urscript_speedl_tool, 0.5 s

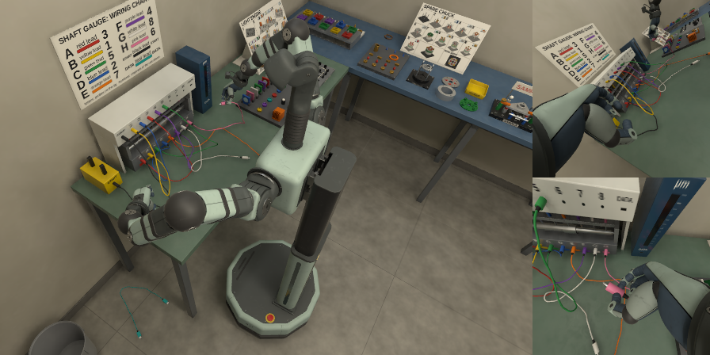R -94 1028 1200, -22 78 -58, -47 44 77, 3, tips 15 28 90, 16 48 92, 5 38 53, -9 36 46. L -294 1004 663, 15 91 39, 28 34 -90, 14, tips 14 -21 90, 14 -58 91, 6 -37 62, -8 -34 55. Base. Camera 2106, 7 79 62, 100 -8 0

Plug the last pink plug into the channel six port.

speedl(in_tool([0.090, -0.012, 0.011, -0.14, 0.33, 0.61]), a=5) # right
rq_move(253) # right
set_thumb([0.000, 0.000, 0.000]) # right
set_index([0.000, 0.000, 0.000]) # right
set_middle([0.000, 0.000, 0.000]) # right
set_ring([0.000, 0.000, 0.000]) # right
speedl(in_tool([0.000, 0.001, 0.000, 0.00, 0.00, 0.00]), a=5) # left
rq_move(213) # left
set_thumb([0.000, 0.000, 0.000]) # left
set_index([0.000, 0.000, 0.000]) # left
set_middle([0.000, 0.000, 0.000]) # left
set_ring([0.000, 0.000, 0.000]) # left
set_base([0.000, 0.000, 0.000])
